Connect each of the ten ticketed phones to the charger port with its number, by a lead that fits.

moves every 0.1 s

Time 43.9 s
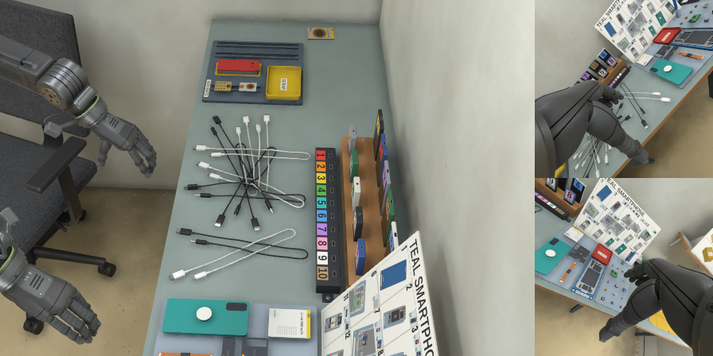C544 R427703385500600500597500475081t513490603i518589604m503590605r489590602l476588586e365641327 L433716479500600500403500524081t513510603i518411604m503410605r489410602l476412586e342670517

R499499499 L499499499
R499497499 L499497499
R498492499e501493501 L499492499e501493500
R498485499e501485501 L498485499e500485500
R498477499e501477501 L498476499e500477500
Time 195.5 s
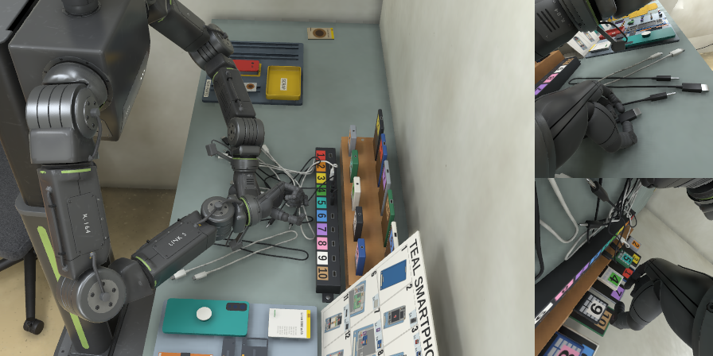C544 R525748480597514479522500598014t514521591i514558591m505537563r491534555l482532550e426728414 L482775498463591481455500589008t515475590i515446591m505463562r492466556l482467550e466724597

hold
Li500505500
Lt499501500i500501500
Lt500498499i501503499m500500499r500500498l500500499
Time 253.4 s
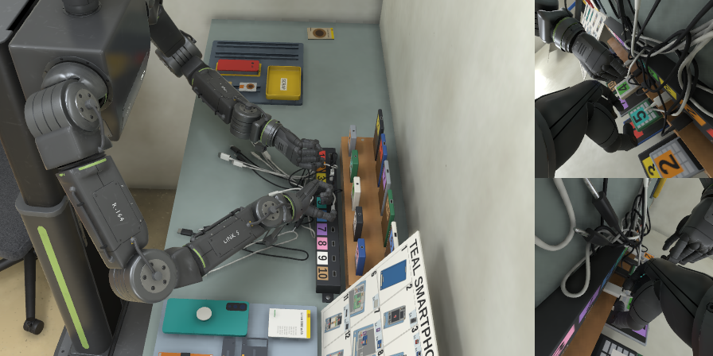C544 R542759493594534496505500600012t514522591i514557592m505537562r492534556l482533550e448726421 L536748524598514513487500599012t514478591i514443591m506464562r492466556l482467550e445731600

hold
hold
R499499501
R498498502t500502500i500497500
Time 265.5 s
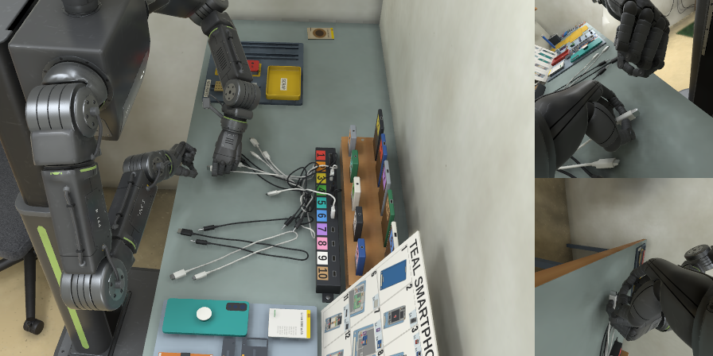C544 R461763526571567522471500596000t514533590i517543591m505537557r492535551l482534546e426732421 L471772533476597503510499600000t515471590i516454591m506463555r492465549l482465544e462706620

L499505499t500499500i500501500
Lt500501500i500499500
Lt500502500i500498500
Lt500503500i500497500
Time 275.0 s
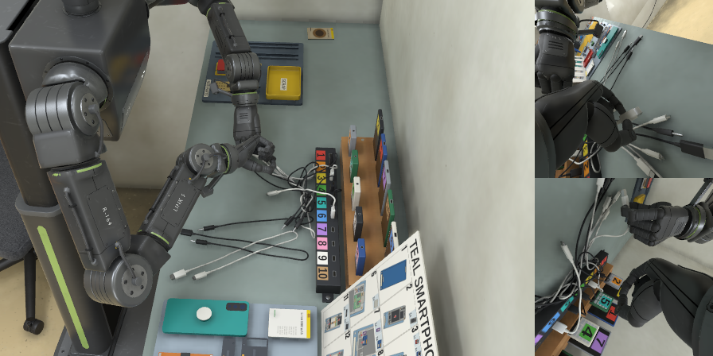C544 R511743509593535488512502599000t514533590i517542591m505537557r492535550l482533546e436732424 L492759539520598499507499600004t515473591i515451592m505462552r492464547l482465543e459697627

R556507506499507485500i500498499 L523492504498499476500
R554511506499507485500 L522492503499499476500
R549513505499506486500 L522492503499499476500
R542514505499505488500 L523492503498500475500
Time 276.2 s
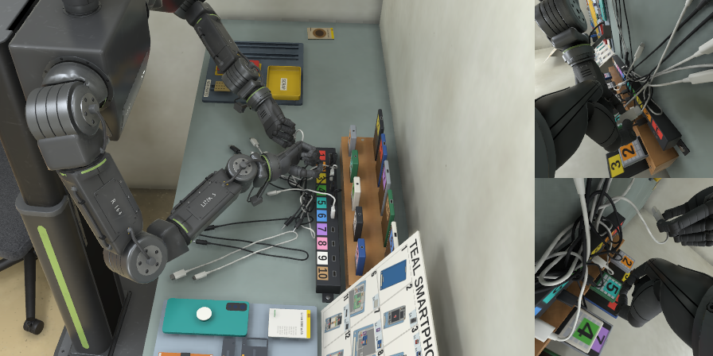C544 R535748512597514478522500598000t514533590i517542591m505537557r492535550l482533546e440738442 L522753542585553496505500600003t516473590i515451592m505462553r492464547l482465543e448705627

L551507501499500479500t502483491i503515490
L550509500499500484500
L544510499499500490500i504516490
L535509498
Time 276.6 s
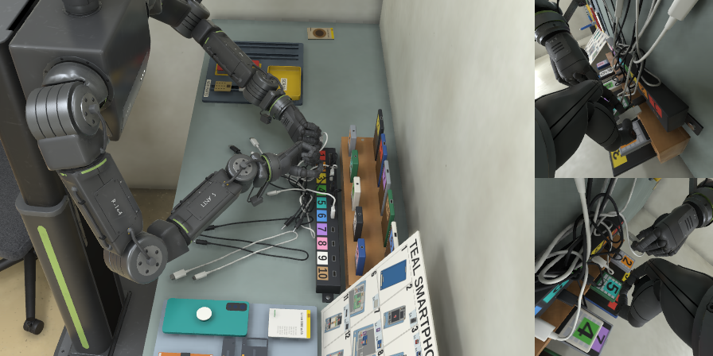C544 R535748512597514478522500598000t514533590i517542591m505537557r492535550l482533546e440738442 L538755542593537495505500600003t516472590i515451592m505462553r492464547l482465543e450715619

L524507499500499497500
hold
L504501499t501485492i503515491
Lt500490495i502510495m500500499
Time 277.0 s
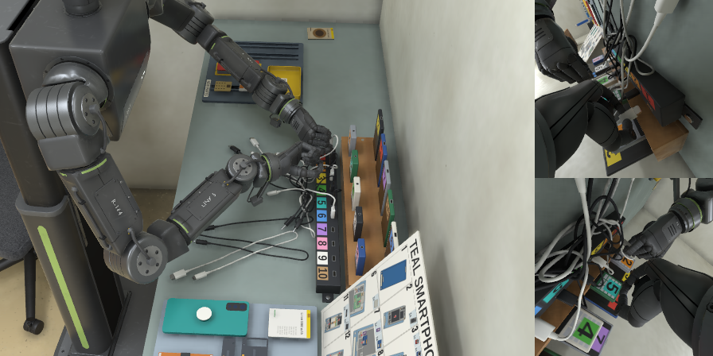C544 R535748512597514478522500598000t514533590i517542591m505537557r492535550l482533546e440738442 L543757542593536496504500600003t515472590i515451592m505462553r492464547l482465543e452717616

Lt500492496i502508496
hold
Li501509496
hold
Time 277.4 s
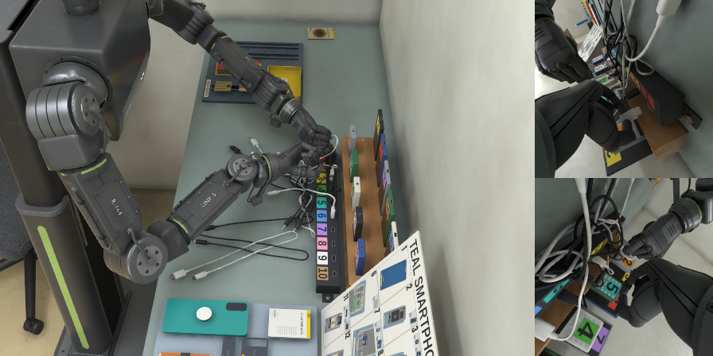C544 R535748512597514478522500598000t514533590i517542591m505537557r492535550l482533546e440738442 L543757542593536496504500600004t515473591i516451592m505462552r492464547l482465543e453717616

L499499498
hold
R499500498
hold
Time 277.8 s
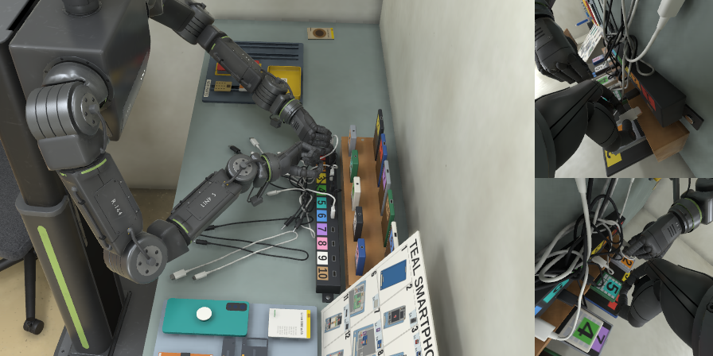C544 R535748512597514478522500598000t514533590i517542591m505537557r492535550l482533546e440738442 L543757542593536496504500600004t515473591i515451592m505462552r492464547l482465543e453717616

hold
R499499499
hold
hold
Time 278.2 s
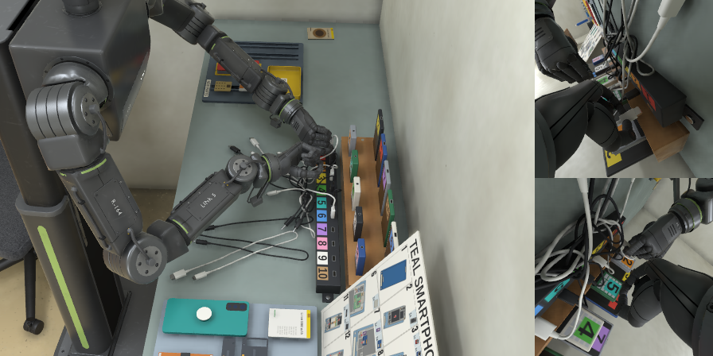C544 R535748512597514478522500598000t514533590i517542591m505537557r492535550l482533546e440738442 L543757542593536496504500600004t515473591i515451592m505462552r492464547l482465543e453717616

L500502500t500493497i501508496
L501505500500499499500i501507496m500500501
L501508500
L500508500t500494497
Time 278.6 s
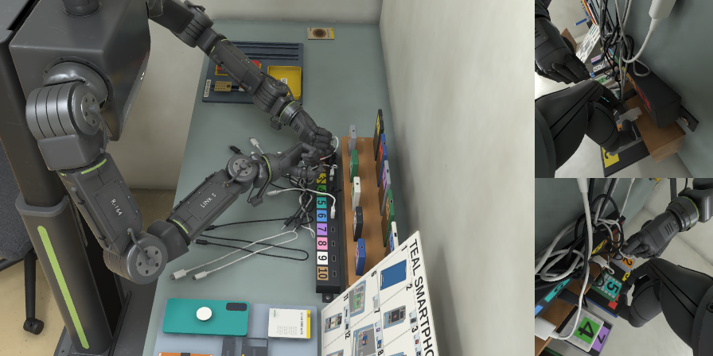C544 R535748512597514478522500598000t514533590i517542591m505537557r492535550l482533546e440738442 L544759542594535497503500600004t515473591i515451592m505462553r492464547l482465543e452718615

L499505500500499499500i501506497
hold
hold
hold
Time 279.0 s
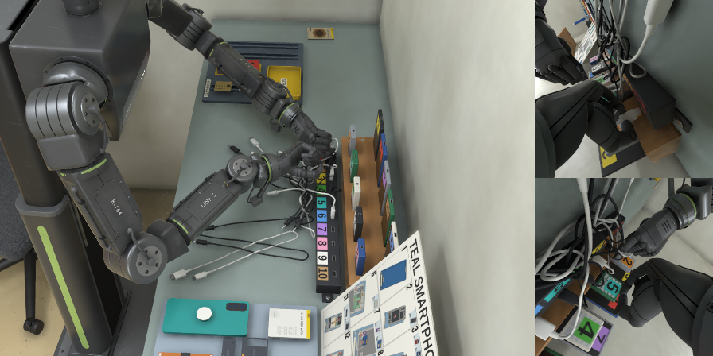C544 R535748512597514478522500598000t514533590i517542591m505537557r492535550l482533546e440738442 L544760542594534497503501600004t514473591i515451592m505462553r492464547l482465543e451720614

Lt501494498r500500501
hold
hold
hold
L500500500499499500500
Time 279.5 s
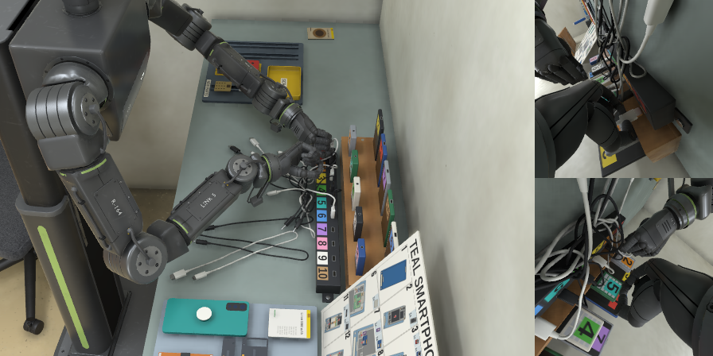C544 R535748512597514478522500598000t514533590i517542591m505537557r492535550l482533546e440738442 L544760542594534497503501600004t514473591i515451592m505462553r492464547l482465543e451720614

L500501500
L500502500
L499502499
L499502499
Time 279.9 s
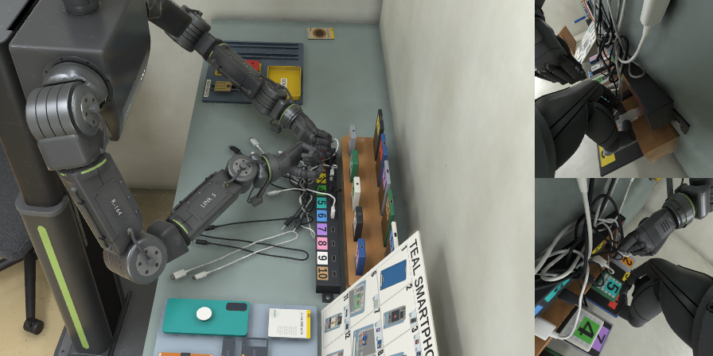C544 R535748512597514478522500598000t514533590i517542591m505537557r492535550l482533546e440738442 L544760542594534498502501600004t514473591i515451592m505462553r492464547l482465543e450721613

L499502499
L498502499
hold
hold
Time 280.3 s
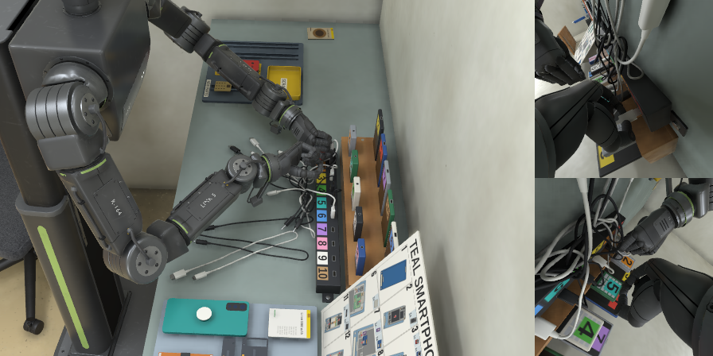C544 R535748512597514478522500598000t514533590i517542591m505537557r492535550l482533546e440738442 L544761542594534498502502600004t514473591i515451592m505462553r492464547l482465543e450721612

L499501500t501493497i501507496
Lt502491496i502508495
Li502509495
Lt502490495i502510494r499500499
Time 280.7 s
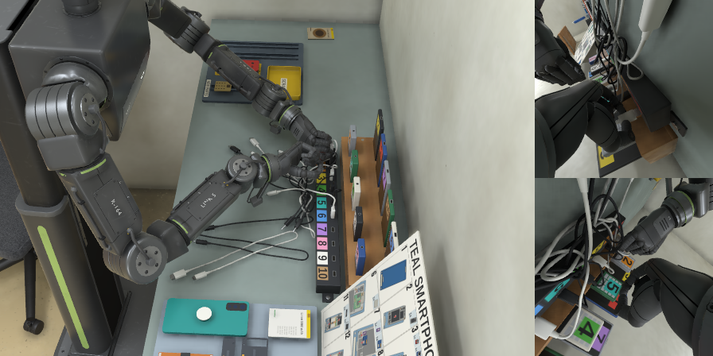C544 R535748512597514478522500598000t514533590i517542591m505537557r492535550l482533546e440738442 L544761542594534498502502600004t514473590i515451592m505462553r492464547l482465543e450722612

Lt503482490i503517489m500500501r499500500l500500501
L499500501t505474482i506524481
L498501501t506472479i507525477
L498502502500501500500m500500499l501500500
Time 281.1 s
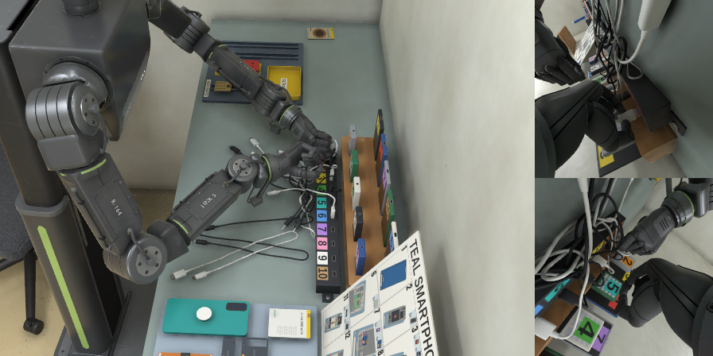C544 R535748512597514478522500598000t514533590i517542591m505537557r492535550l482533546e440738442 L544761543594534498502502600003t513472590i515451592m505462554r491464548l481465543e450722612

L498503501501500500500i507526477
L498505501501495500500t506472478r500500499
L498506501501494500500
L498507502500497500500
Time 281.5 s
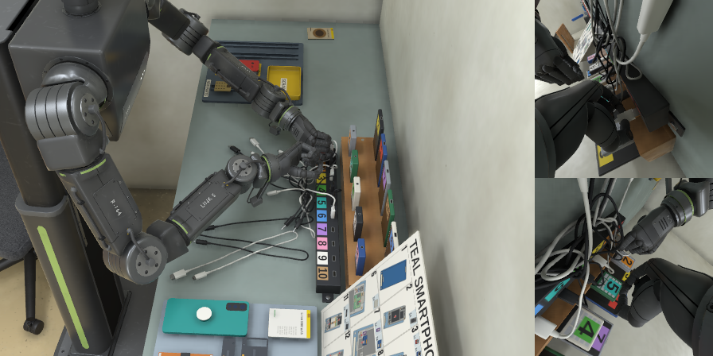C544 R535748512597514478522500598000t514533590i517542591m505537557r492535550l482533546e440738442 L543761543594534501499501600001t512470590i515450592m505462553r491464547l482465543e449723611

L499507503
L499508503500501501500
L499508503
hold
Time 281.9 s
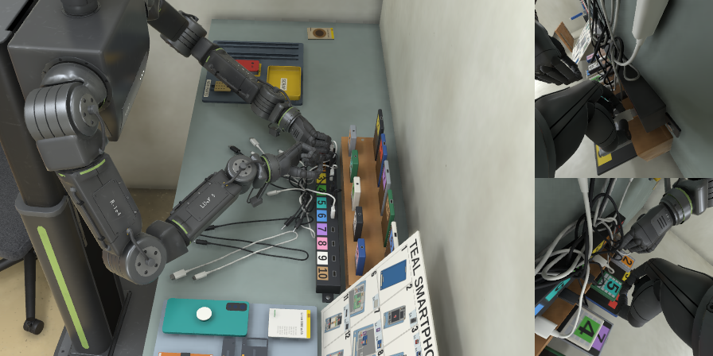C544 R535748511597514478522500598000t514533590i517542591m505537557r492535550l482533546e440738442 L543762543594534500499502600001t510469590i515449592m505462553r491464547l482465543e448724611

hold
hold
hold
hold
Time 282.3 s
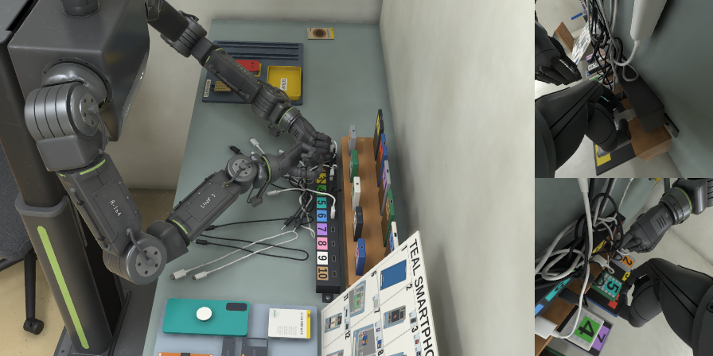C544 R535748511597514478522500598000t514533590i517542591m505537557r492535550l482533546e440738442 L543763543594534500499502600001t510469590i515449592m505462553r491464547l482465543e448724611

hold
hold
hold
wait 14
L498503501
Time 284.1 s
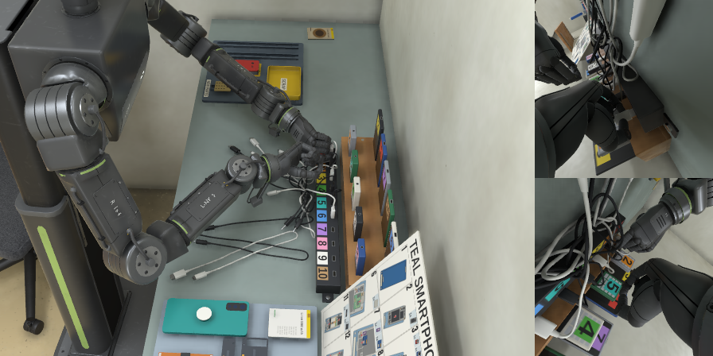C544 R535748512597514478522500598000t514533590i517542591m505537557r492535550l482533546e440738442 L543763543594534501499502600001t511469590i515449592m505462553r491464547l482465543e448724611

L498502500
L498501500
hold
L499501500501499500500
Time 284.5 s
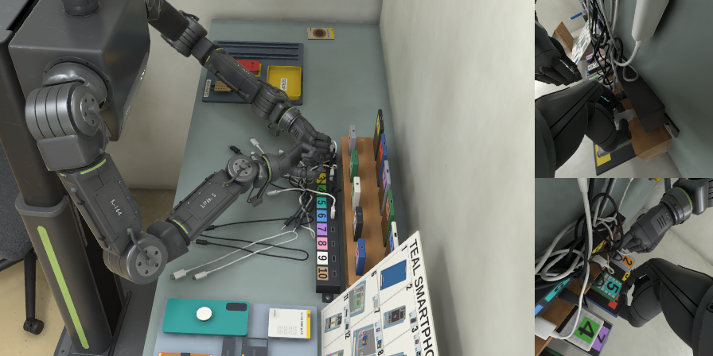C544 R535748512597514478522500598000t514533590i517542591m505537557r492535550l482533546e440738442 L543763543594535501499502600001t511469590i515449592m505462553r491464547l482465543e448723611

L499503500501498500500
L498503500500496500500
L498503500500496500500
L498503500500495500500
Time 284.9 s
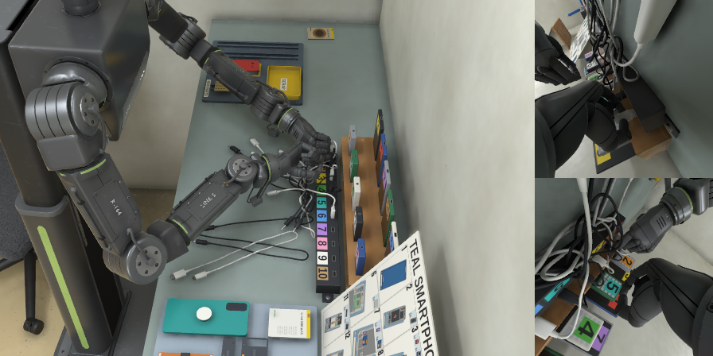C544 R535748512597514478522500598000t514533590i517542591m505537557r492535550l482533546e440738442 L543763543594534504495502600001t511469590i515449592m505462553r491464547l482465543e447725610

L499503500501496500500
hold
L499504501
Ri500499499 L498506501500499500500
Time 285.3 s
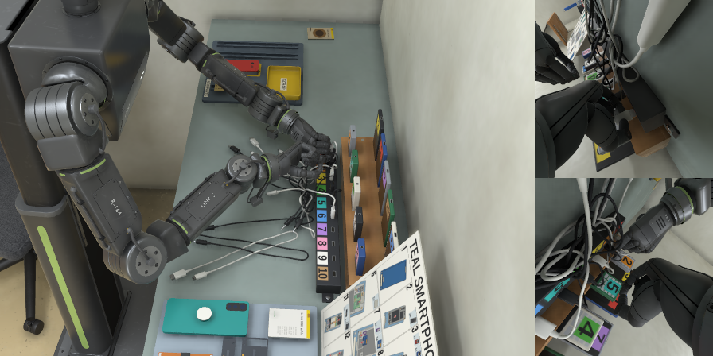C544 R535748512597514478522500598000t514533590i517542591m505537557r492535550l482533546e440738442 L543763543594534507492501600001t511469590i515449592m505462553r491464547l482465543e446726608

L498507502
L498508502
L498508502
hold
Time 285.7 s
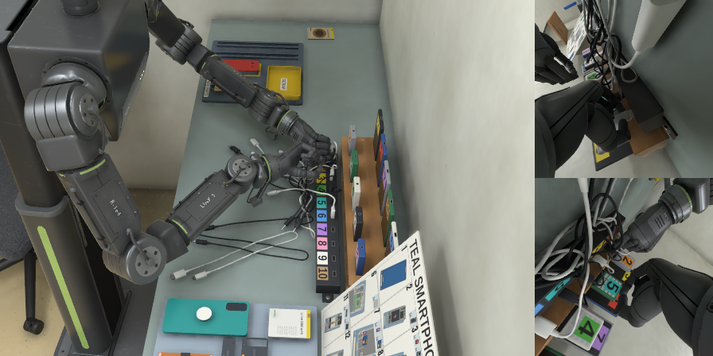C544 R535748511597514478522500598000t514533590i517542590m505537557r492535550l482533546e440737442 L543763543594534507492502600001t510469590i515449592m505462553r491464547l482465543e445727607

hold
L498506502
hold
Ri500498500
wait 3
